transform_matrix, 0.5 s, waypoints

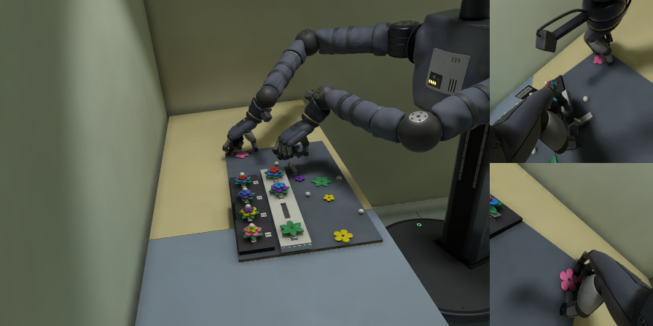R 629 -347 5, 0 0 -100, 95 -30 0, 26, tips 16 18 107, 16 75 108, 6 43 74, -10 40 66, -21 39 59. L 532 -165 45, 0 0 -100, -97 24 0, 17, tips 17 -24 107, 17 -70 108, 7 -44 74, -10 -40 66, -22 -39 59. Camera 1059 810 667, -31 -82 -49, -91 40 -9
right matrix: 0.300 0.954 0.002 0.629 0.954 -0.300 0.002 -0.347 0.003 0.001 -1.000 0.005; gripper: 0.026; thumb: 0.016 0.018 0.107; index: 0.016 0.075 0.108; middle: 0.006 0.043 0.074; ring: -0.010 0.040 0.066; little: -0.021 0.039 0.059
left matrix: -0.238 -0.971 0.002 0.532 -0.971 0.238 0.000 -0.165 0.000 -0.002 -1.000 0.045; gripper: 0.017; thumb: 0.017 -0.024 0.107; index: 0.017 -0.070 0.108; middle: 0.007 -0.044 0.074; ring: -0.010 -0.040 0.066; little: -0.022 -0.039 0.059

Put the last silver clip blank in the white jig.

right matrix: 0.300 0.954 -0.001 0.629 0.954 -0.300 0.003 -0.347 0.002 -0.001 -1.000 0.004; gripper: 0.027; index: 0.015 0.076 0.108; little: -0.021 0.039 0.060
left matrix: -0.238 -0.971 0.001 0.531 -0.971 0.238 0.000 -0.165 0.000 -0.001 -1.000 0.013; gripper: 0.011; thumb: 0.017 -0.029 0.106; index: 0.018 -0.064 0.107; middle: 0.006 -0.044 0.074; ring: -0.011 -0.040 0.066; little: -0.021 -0.040 0.059
